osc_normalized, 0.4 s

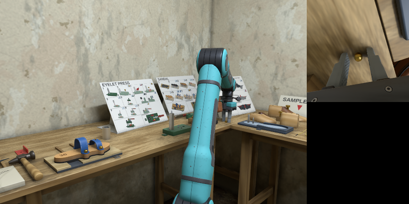R 107 -784 13, 0 0 -100, -86 50 0, 32. Camera -189 782 386, 46 -87 -17, -89 -46 0

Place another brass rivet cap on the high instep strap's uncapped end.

[-0.003, 0.001, -0.003, -0.011, -0.002, 0.000, 0.95]
